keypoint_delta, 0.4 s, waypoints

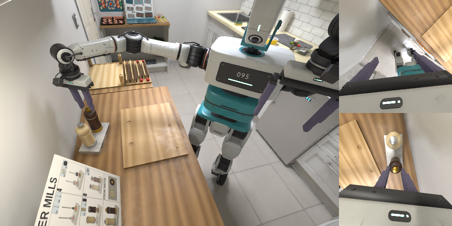R -378 526 547, 0 100 0, -98 0 20, 41. L 355 337 322, 0 100 0, -90 0 44, 128. Base. Camera 719, 3 71 70, 100 -4 0

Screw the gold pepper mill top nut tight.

R500495501466501529536501470 L500500500 B500500500
